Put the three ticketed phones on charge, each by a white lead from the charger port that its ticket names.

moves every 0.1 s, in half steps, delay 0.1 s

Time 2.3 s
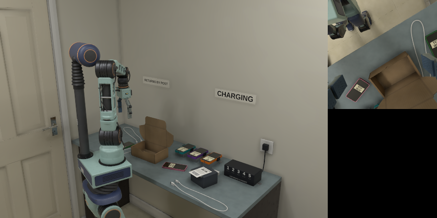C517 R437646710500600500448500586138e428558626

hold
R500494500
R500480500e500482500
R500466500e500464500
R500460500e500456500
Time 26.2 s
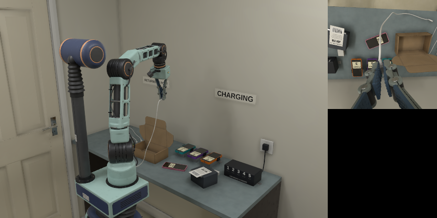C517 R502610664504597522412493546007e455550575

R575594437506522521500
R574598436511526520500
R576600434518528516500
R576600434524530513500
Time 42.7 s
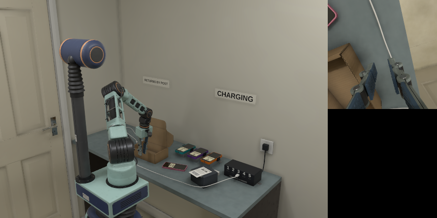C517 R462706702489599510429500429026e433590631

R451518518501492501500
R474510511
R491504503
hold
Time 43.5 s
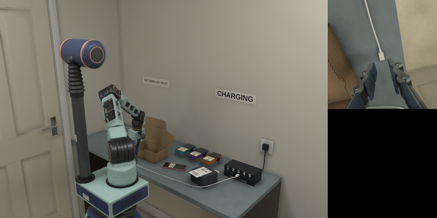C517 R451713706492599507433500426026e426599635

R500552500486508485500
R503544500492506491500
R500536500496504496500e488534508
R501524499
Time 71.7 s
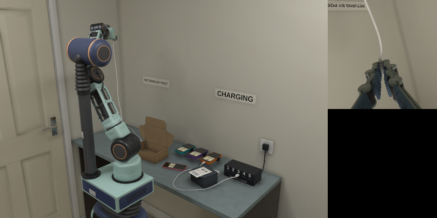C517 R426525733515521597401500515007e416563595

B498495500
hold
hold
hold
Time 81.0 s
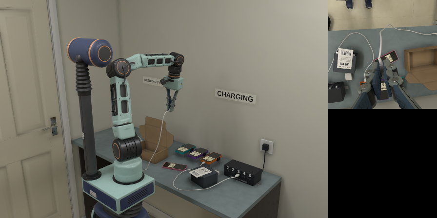C517 R513624651484598513418480554007e452553594

R576602432521532516500
R574602433522534512500e552506517
R574602436522534512500e558516536
R571600438521532511500e578528548
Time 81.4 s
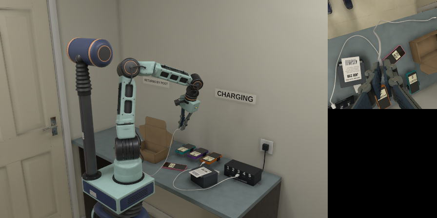C517 R528646637478592533437461567007e465555598

R571600438522532512500e599540552
R571602438521532513500e619552547
R571606438522532515500e639568537
R575608440525530512500e650582516
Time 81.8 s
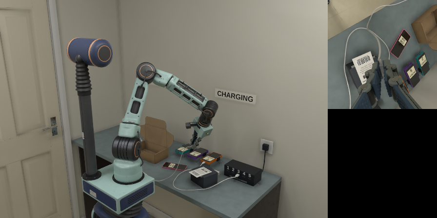C517 R543668624478582552458444571007e491567608

R575610440527528511500e654596492
R574608441525528509500e647604472
R571604447525526509500e630608454
R564594454522522506500e609604444
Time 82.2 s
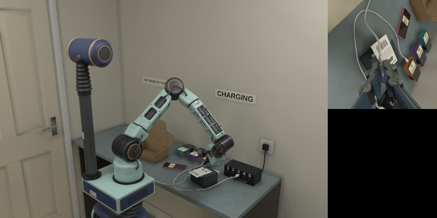C517 R557689613483570569476429566007e516583605

R554580461520518503500e582592444
R543566467517514503500e562580450
R540560473516512502500
R540558476514510503500
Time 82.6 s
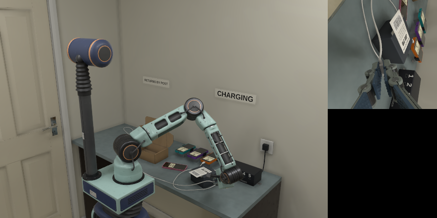C517 R571709603491556582488417555007e539609590

R539556477513510502500
R539556477511508500500
R542558477508508500500
R532540484504508502500e512548475
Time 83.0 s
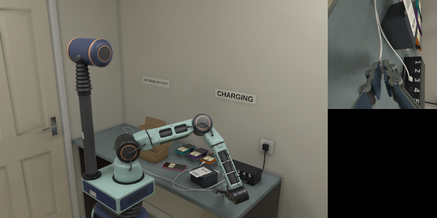C517 R579721598495547588493412547007e546625578

R513518493
R501502499499502499500
hold
R500500500
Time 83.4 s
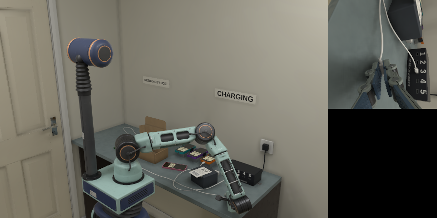C517 R582725596498546589494412546007e546627578

R500500500500500500521
R500498500
R500494500
R500484492494498500500
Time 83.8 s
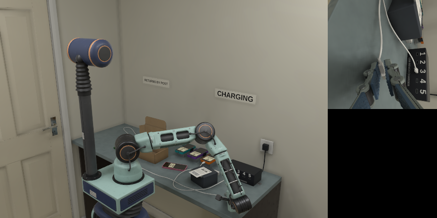C517 R582725596498546589494412546023e546627578

R499476479484498498500
R499472484470494495500
R497474497456492492500
R495476510448490489500e446422606
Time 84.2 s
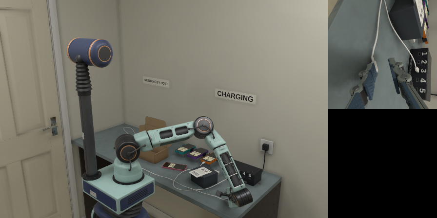C517 R582720593497560580490420560028e542615587

R495478513444488487500e431432617
R497482514442488486500e421444618
R498484516440488483500e410456618
R497488514443488483500e406474610
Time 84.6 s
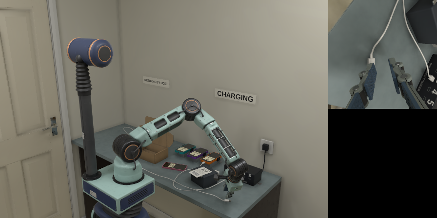C517 R581715596499585553480448583028e530604605

R497490514445490483500
R498492513451490483500
R498494510459490483500
R500496506473494489500
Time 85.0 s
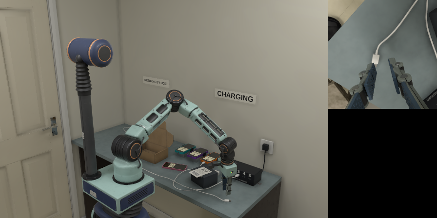C517 R581713599510599513468491594028e507601630

hold
hold
R500500500500500500500
hold
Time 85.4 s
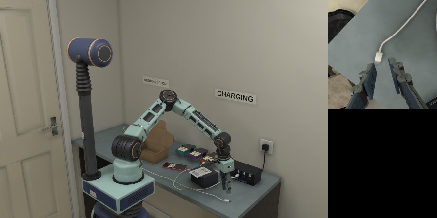C517 R581712599513599505466500594028e504602633

hold
R499508499500514500500
R497518497499532501500e497524514
R496526498498544504500e498536518
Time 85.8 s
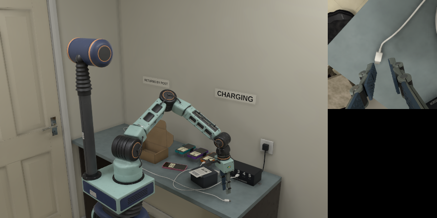C517 R581713599513599504470500595028e504602633

R497528497498548504500e502534514
R496530496500544503500e502530511
R496532496500538503500e505530509
R499532499500526503500e505524506
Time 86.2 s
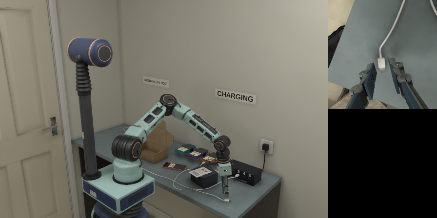C517 R580719598511599499507500600028e504611637

R499532499501514501500e508522503
R499524499e507516502
R500516500500502500500e503508500
R500508500
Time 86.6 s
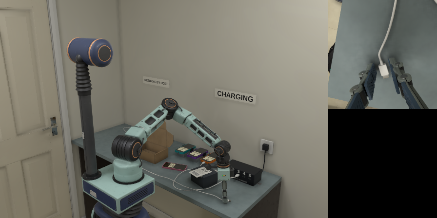C517 R580725598510600499516500599028e506615637

hold
hold
R500502500500498500472
hold
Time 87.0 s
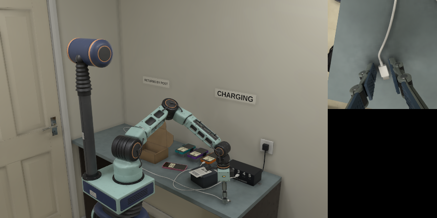C517 R580726598510600499517500599028e506615637

hold
hold
hold
hold
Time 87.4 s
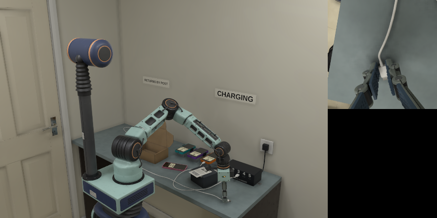C517 R580726598510600499516500599015e506615637

R503494503500498500500
R510472510500492500500
R521450519500482500500
R534444534500470500500e497478494
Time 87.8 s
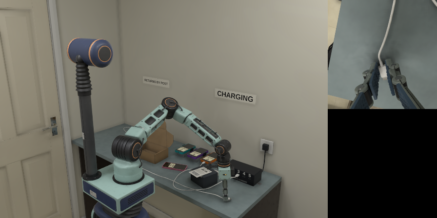C517 R582720600510600499509500600015e505612636

R547454544500464500500e503490494
R554468551500458500500e517500489
R558482553501452499500e526506484
R558494553501448499500e532512481
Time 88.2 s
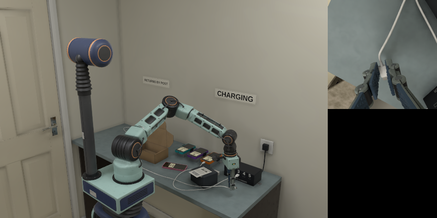C517 R593712610509600501478501598015e509612634

R559498557501448499500e536520480
R556502557504450499500e539524477
R555508553504452499500
R548512545503460497500
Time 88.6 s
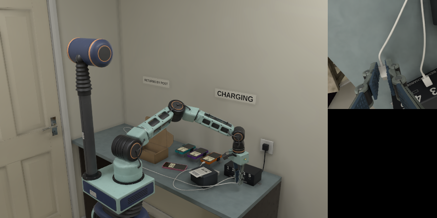C517 R605713622508600506443500582015e517617629

R541516538501468499500
R529518531501474499500
R521516519501482499500
R511508509
